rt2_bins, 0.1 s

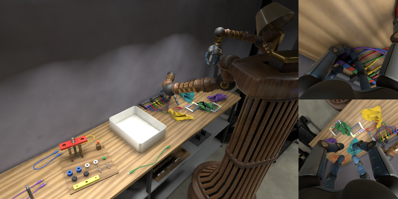R 546 46 486, 0 0 -100, 81 58 0, 44, tips 0 -32 178, 31 0 179, 0 31 178, -32 0 179. L 756 345 19, -3 5 -100, -89 -46 1, 163, tips 0 148 155, 11 8 179, 0 -34 132, -11 9 178. Base. Camera -899 1094 1170, 80 -26 -54, -28 -96 5

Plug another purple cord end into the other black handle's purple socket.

0 128 128 128 128 128 128 198 128 128 128 128 128 128 128 128 128 128 128 128 129 129 128 128 128 128 42 128 128 128 128 128 128 128 128 128 128 128 128 128 128 128
